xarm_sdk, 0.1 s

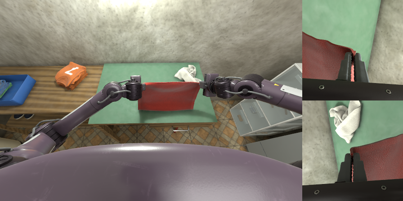R 533 -294 241, 70 2 -72, -72 -2 -70, 3. L 524 73 238, 69 2 -72, 72 2 69, 5. Base. Head 0 60. Camera 122 -2 758, 50 0 -87, 0 -100 0
right.set_servo_cartesian([533.0, -293.7, 241.0, -135.9, 0.1, -88.6])
right.set_gripper_position(20)
left.set_servo_cartesian([523.6, 73.0, 237.6, 136.2, -0.1, 91.6])
left.set_gripper_position(37)
base.move(0.0, 0.0, 0.0)
head.move(-0.1, 60.1)

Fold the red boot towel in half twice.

right.set_servo_cartesian([546.7, -293.4, 229.7, -136.3, 0.1, -88.6])
right.set_gripper_position(31)
left.set_servo_cartesian([537.9, 74.2, 225.5, 136.5, 0.1, 91.6])
left.set_gripper_position(49)
head.move(0.0, 60.0)
